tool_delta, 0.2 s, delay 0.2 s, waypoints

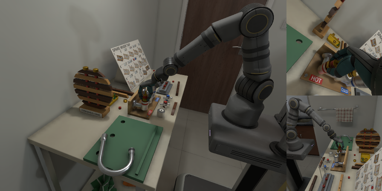R 35 399 688, 0 100 -2, -83 1 55, 22, tips 13 22 104, 20 57 105, 5 57 105. Base. Camera 493, 3 49 87, 100 -6 0

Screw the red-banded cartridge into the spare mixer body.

R500500500498499589485t504525491i497485495m500488495 B500500500
